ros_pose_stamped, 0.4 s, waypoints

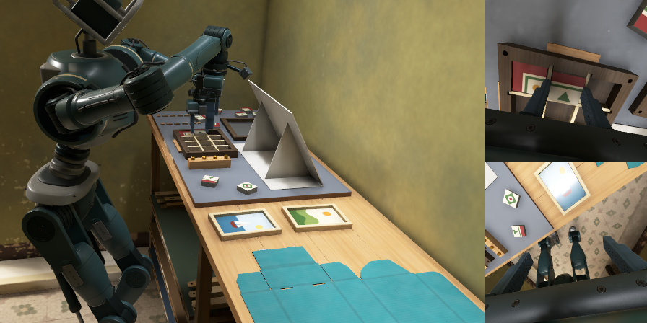R 398 -124 1175, 0 0 -100, 0 -100 0, 110. L 297 498 918, 0 1 -100, 94 35 1, 47. Base. Camera 508 -1411 1590, -1 92 -38, 100 5 8
right_pose: {position: {x: 0.3979, y: -0.1244, z: 1.1754}, orientation: {x: -1.000, y: 0.001, z: 0.000, w: 0.001}}
right_gripper: {position: 0.1100}
left_pose: {position: {x: 0.2971, y: 0.4981, z: 0.9178}, orientation: {x: -0.569, y: -0.822, z: -0.005, w: 0.000}}
left_gripper: {position: 0.0472}
base: {forward: 0.0000, left: 0.0000, turn_left: 0.000}

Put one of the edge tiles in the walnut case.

right_pose: {position: {x: 0.3978, y: -0.1245, z: 1.1754}, orientation: {x: -1.000, y: 0.001, z: 0.000, w: 0.001}}
left_pose: {position: {x: 0.2972, y: 0.4983, z: 0.9163}, orientation: {x: -0.567, y: -0.823, z: -0.003, w: -0.002}}
left_gripper: {position: 0.0592}
base: {forward: 0.0001, left: -0.0001, turn_left: 0.000}
